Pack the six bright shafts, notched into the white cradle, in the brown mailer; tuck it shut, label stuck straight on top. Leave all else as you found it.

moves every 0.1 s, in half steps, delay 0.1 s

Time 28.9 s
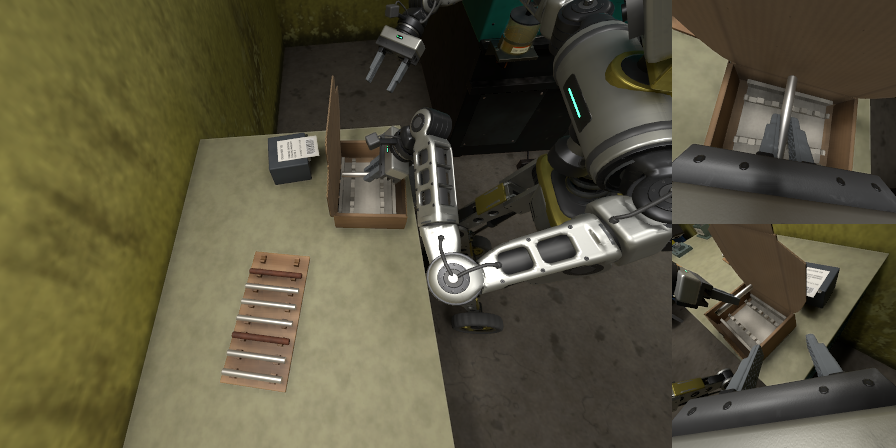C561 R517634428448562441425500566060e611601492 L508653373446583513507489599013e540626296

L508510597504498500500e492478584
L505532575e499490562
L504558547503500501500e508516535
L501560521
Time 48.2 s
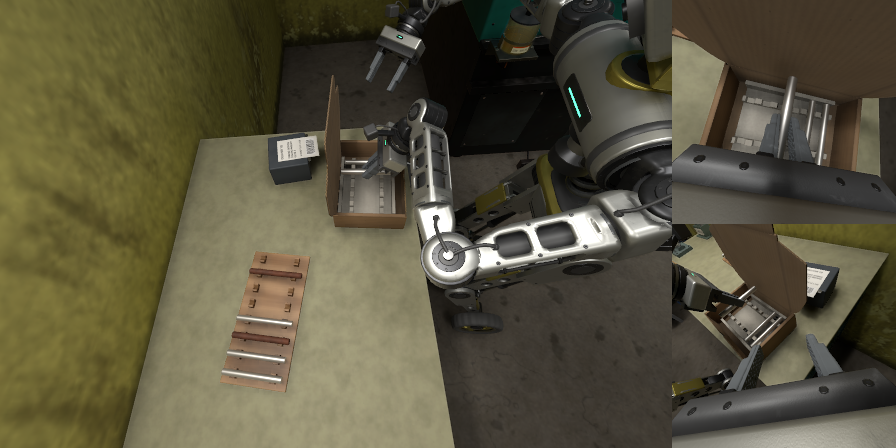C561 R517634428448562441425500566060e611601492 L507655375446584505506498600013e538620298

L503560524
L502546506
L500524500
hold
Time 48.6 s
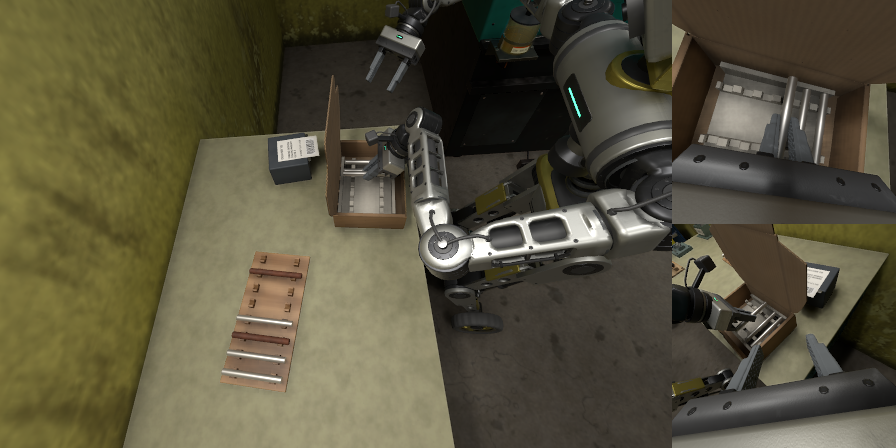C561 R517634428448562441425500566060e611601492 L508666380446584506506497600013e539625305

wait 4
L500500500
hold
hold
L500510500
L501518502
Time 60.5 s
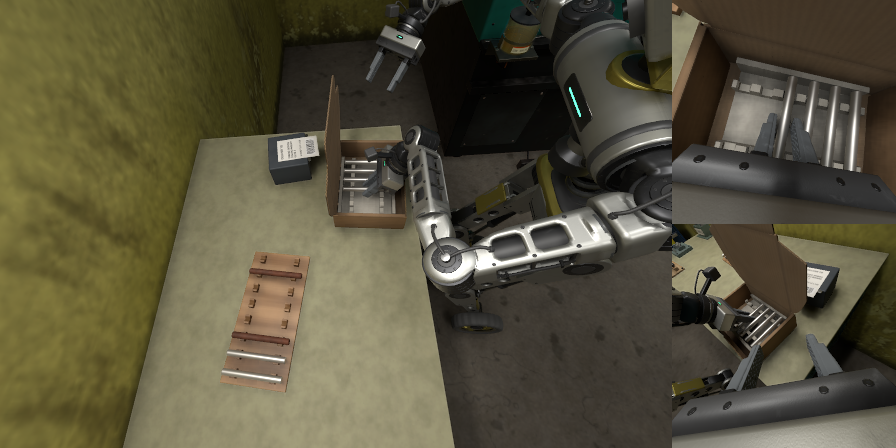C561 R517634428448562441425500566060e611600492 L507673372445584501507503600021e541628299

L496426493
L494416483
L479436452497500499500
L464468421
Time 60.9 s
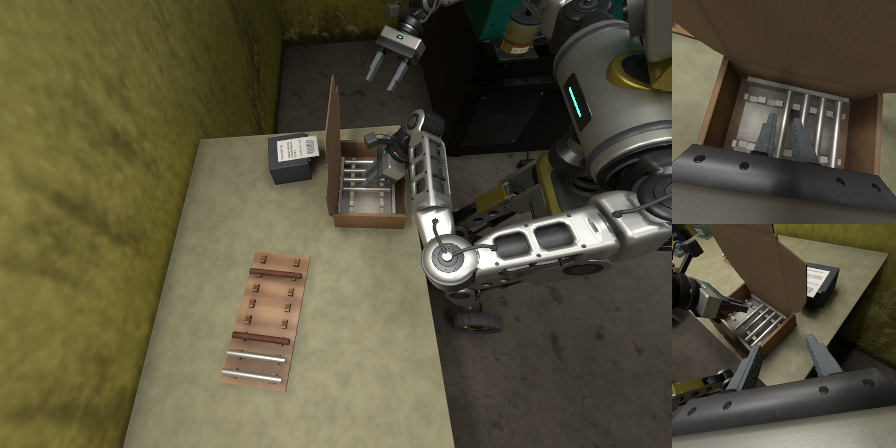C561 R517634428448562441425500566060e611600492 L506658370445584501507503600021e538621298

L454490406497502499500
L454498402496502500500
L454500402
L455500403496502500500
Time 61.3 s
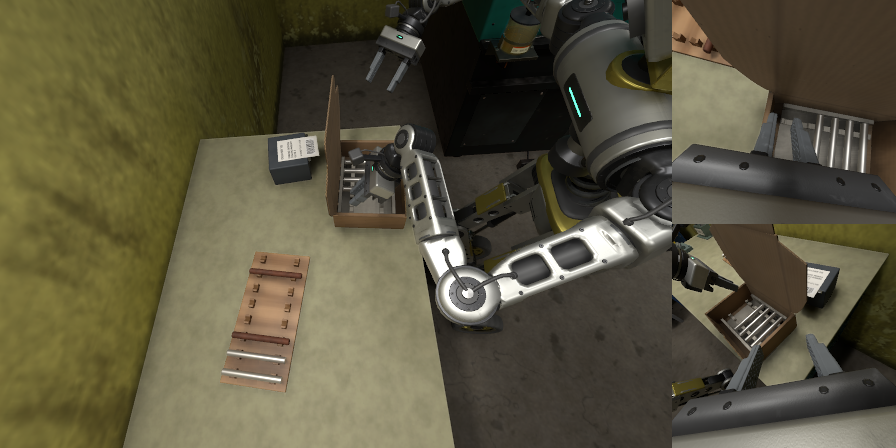C561 R517634428448562441425500566060e611600492 L497654351445584500508505600021e541617281

L455500403496502500500
L455500403
L455502403496500500500e533482443
L454500402496502500500
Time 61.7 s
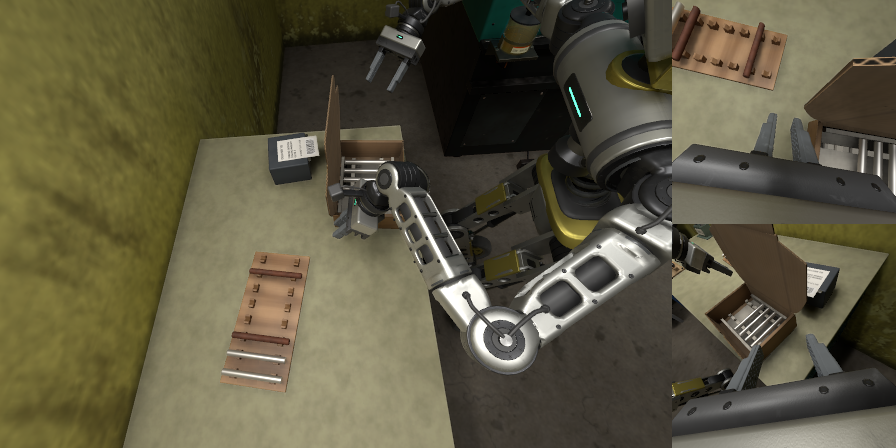C561 R517634428448562441425500566060e611600492 L487654330445584499509508599021e549615266

L455498403496502500500
L455500403
L453502404497502502500
L450504406496502500500
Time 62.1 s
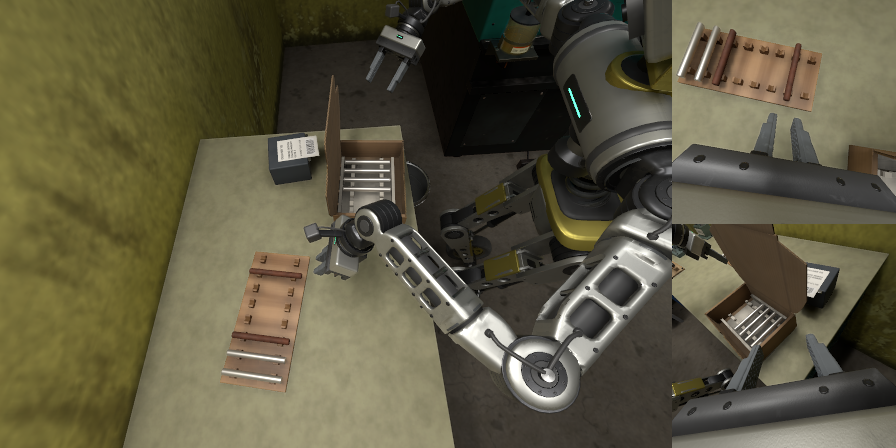C561 R517634428448562441425500566060e611601492 L477654308445583497510511599021e555612256

L445508410496500500500
L438510414497500502500
L430514421496502500500
L426518429496502500500
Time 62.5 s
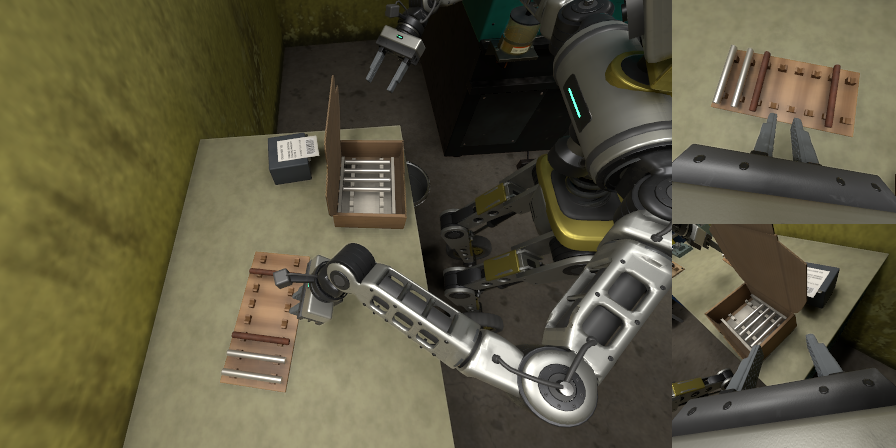C561 R517634428448562441425500566060e611601492 L465656288444583495511514598021e558611254

L423520435497502502500
L427520442497502502500
L443514456
L460508471
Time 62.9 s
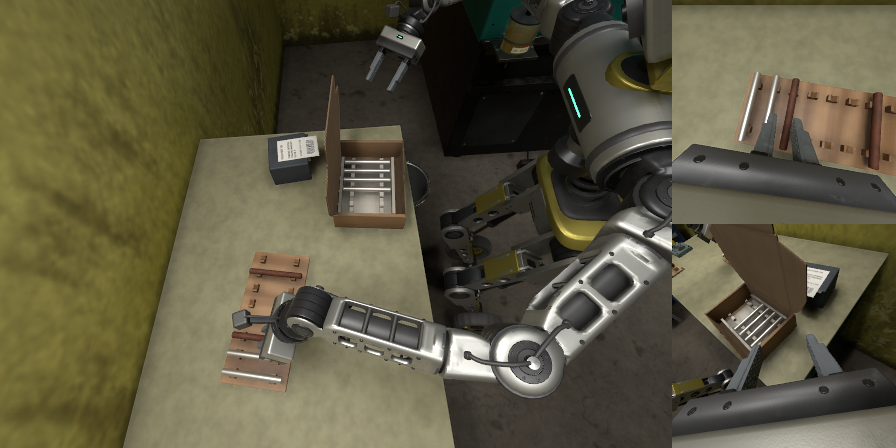C561 R517634428448562441425500566060e611601492 L449660273444583494513516598021e550612262

L480504487498500501500
hold
L498500501
hold
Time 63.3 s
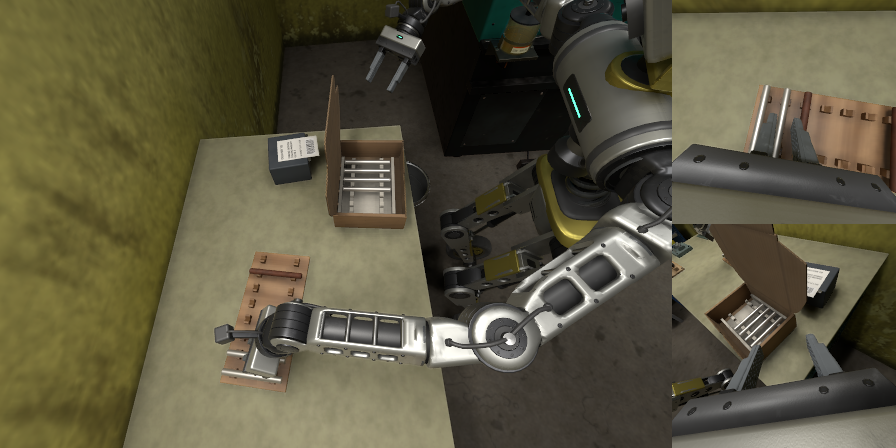C561 R517634428448562441425500566060e611601492 L443661269444583493513517598021e546612268

hold
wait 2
L501516497
L500532493
L500540493
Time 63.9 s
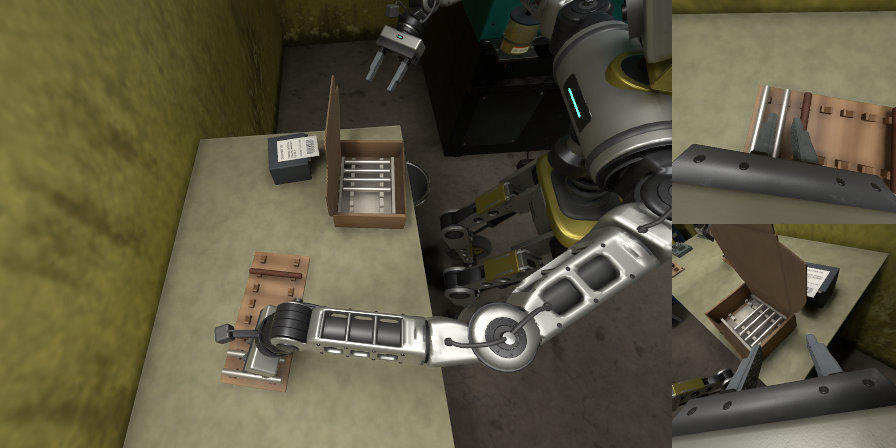C561 R517634428448562441425500566060e611601492 L443663268444582493513517598021e546613269

L498538494
L498534494
L500528496
L501516497
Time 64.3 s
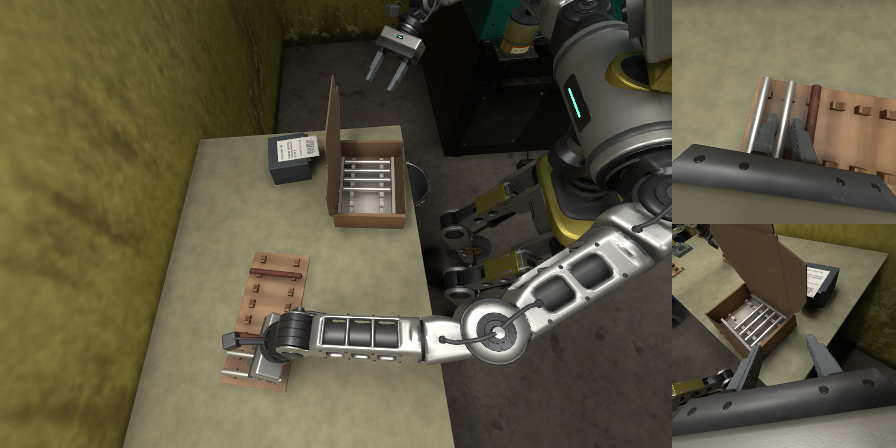C561 R517634428448562441425500566060e611601492 L443671267444582493513517598021e546616271

hold
hold
L500500500499500498479
hold
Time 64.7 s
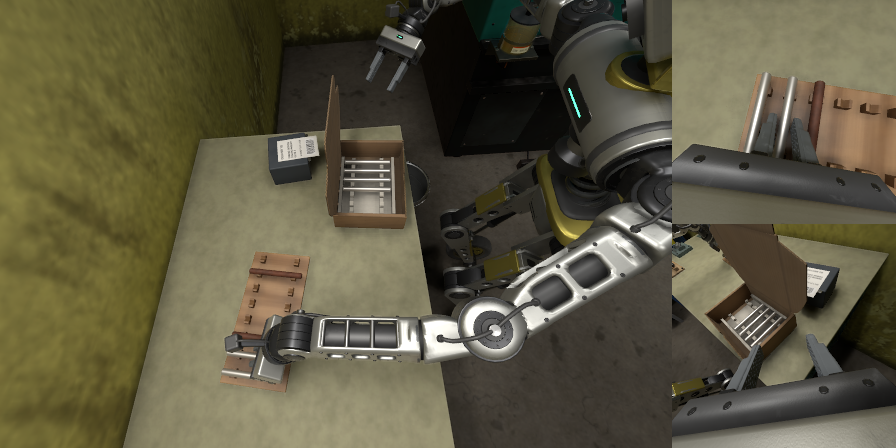C561 R517634428448562441425500566060e611601492 L443673267444582493513517598021e545617272

hold
hold
hold
hold
L501480502
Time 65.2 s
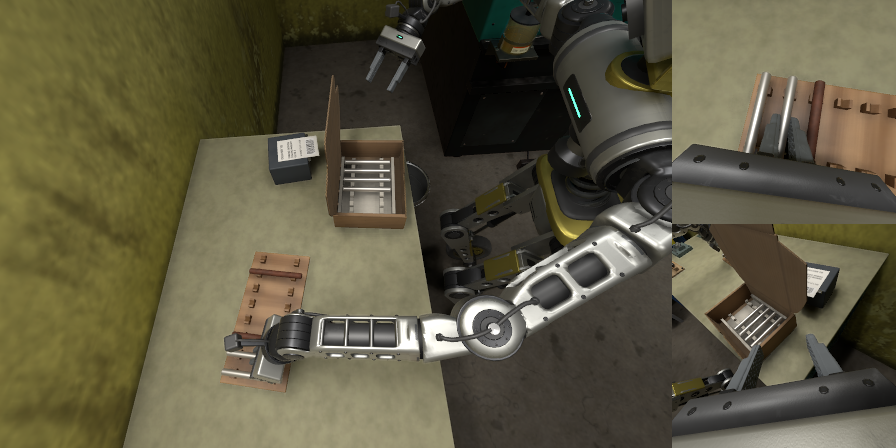C561 R517634428448562441425500566060e611601492 L443673267444583493513517598013e545617272

L500458504
L505432508
L516422518501500502500
L539440539501498502500
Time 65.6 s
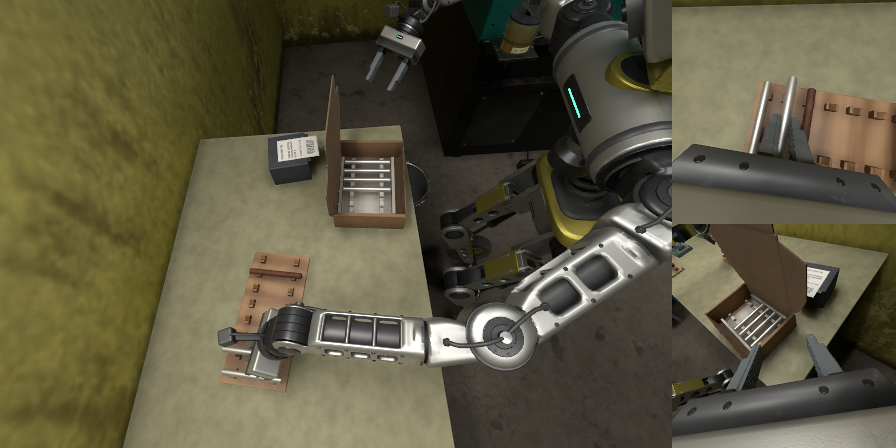C561 R517634428448562441425500566060e611601492 L444662268444583492513518598013e546613269

L560470561502498499500
L570488572
L574492574504500500500e531494463
L574494574504498500500e525494472
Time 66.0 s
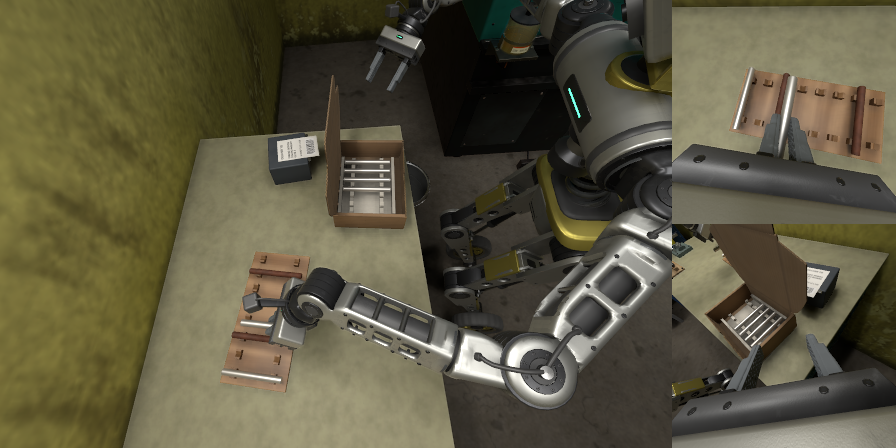C561 R517634428448562441425500566060e611601492 L457656281444582493512517598013e554611258

L574494574e517498482
L572494575502498499500e513498487
L572492575e507500493
L572492575503500498500
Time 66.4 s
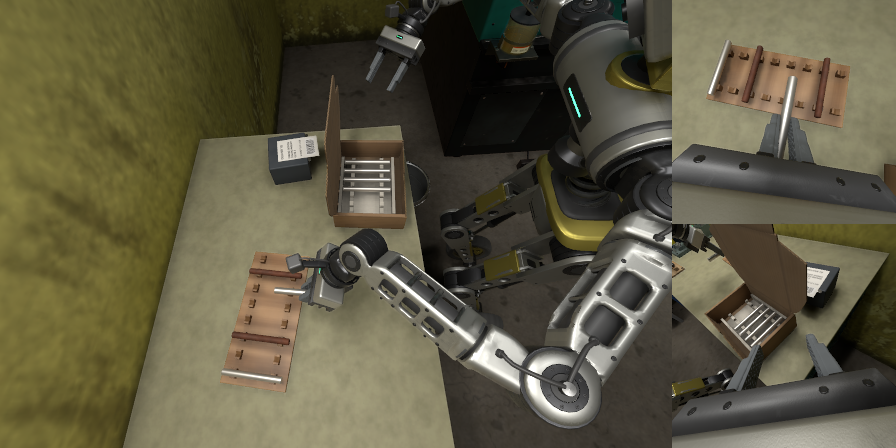C561 R517634428448562441425500566060e611601492 L473654297444582493510515598013e558610253

L572494575503498498500
L572492575
L571492578502500499500
L565494582504500500500
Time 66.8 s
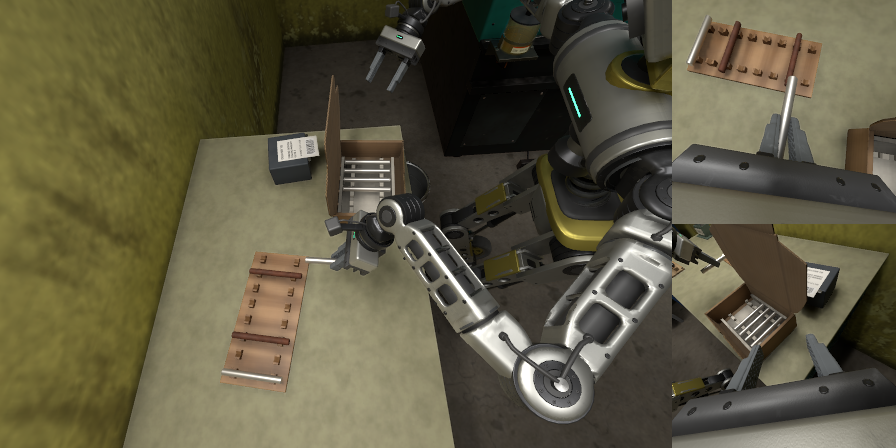C561 R517634428448562441425500566060e611601492 L489652314444583494509513599013e557611254

L557498585
L547500591502498499500
L538502597502498499500e451510572
L528504599502498499500
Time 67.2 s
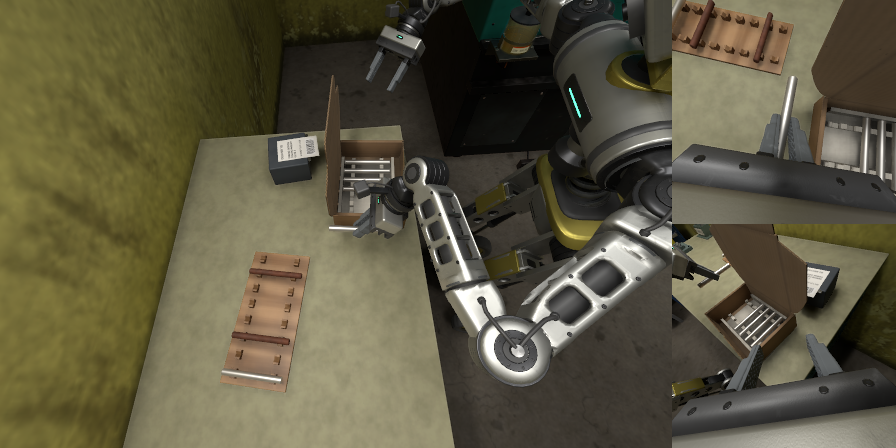C561 R517634428448562441425500566060e611601492 L501652333445583495508511599013e550614264

L519506600504498500500
L515508602
L515514597
L510536575
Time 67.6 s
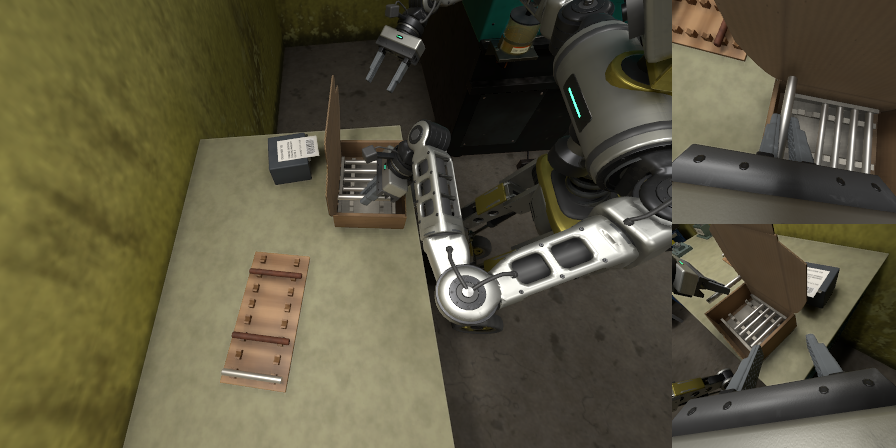C561 R517634428448562441425500566060e611601492 L505653355445583496507509599013e540617283

L507560548503500501500
L504560521
L502544506
L500524500
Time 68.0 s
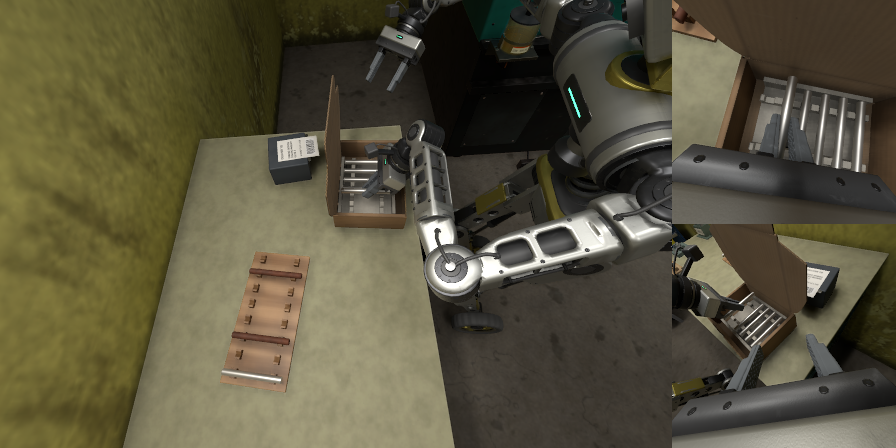C561 R517634428448562441425500566060e611601492 L506665364445583497507508599013e539623294

hold
hold
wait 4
L500508500
L502518499
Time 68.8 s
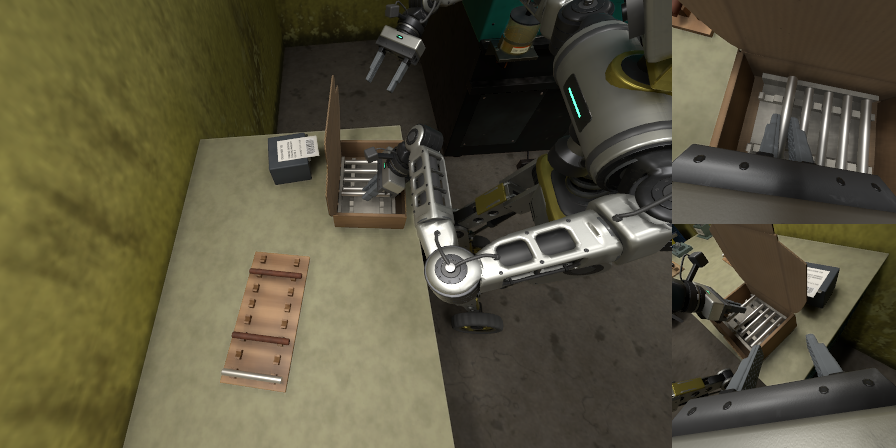C561 R517634428448562441425500566060e611601492 L506667364445583497507508599013e540624294

L502522499
L500518500
L500516500
L501514502
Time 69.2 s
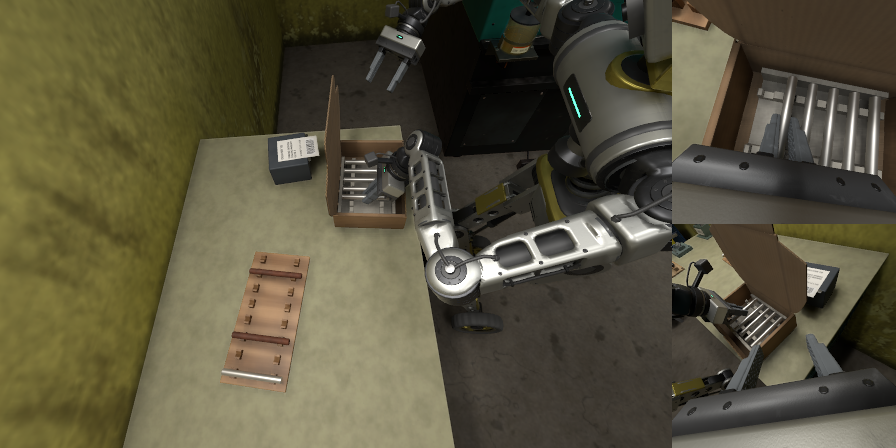C561 R517634428448562441425500566060e611601492 L506671364445583497507508599013e541626294

hold
L500502500500500500510
L500500500500500500508
hold
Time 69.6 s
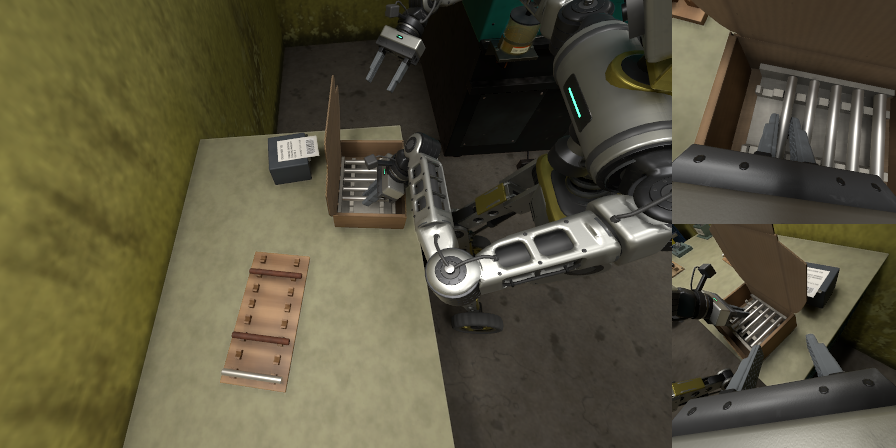C561 R517634428448562441425500566060e611601492 L506673364445583497507508599023e541627294

L500500500
hold
hold
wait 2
L500478500
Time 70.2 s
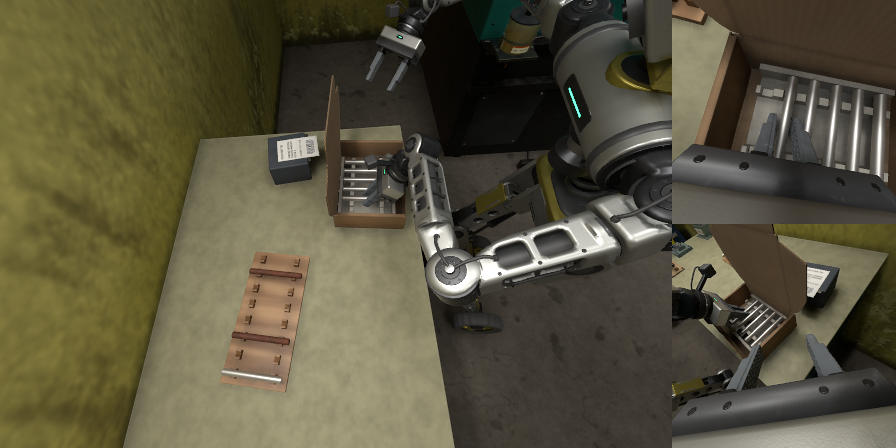C561 R517634428448562441425500566060e611601492 L506673364445583497507508599021e541627294

L499452498
L497428495
L490418485497500499500
L475436457
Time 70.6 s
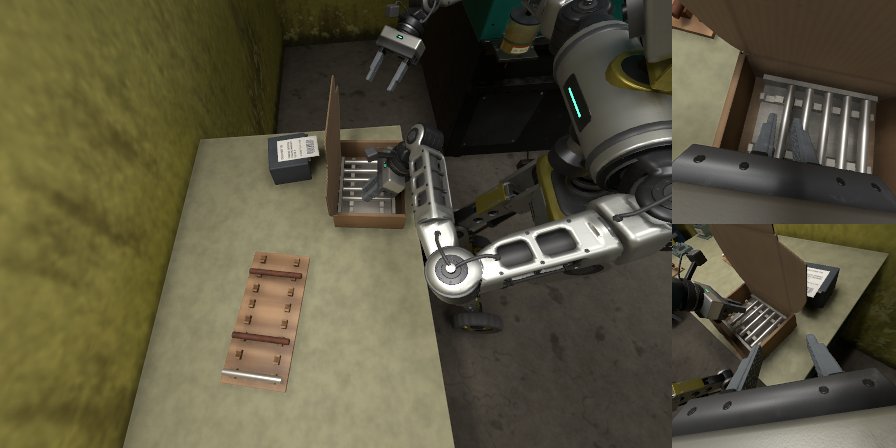C561 R517634428448562441425500566060e611601492 L506663364445583497507508599021e539623293

L458468427496500500500
L448490412494502502500
L445498410494502502500e520476428
L445500410494502502500e523480433
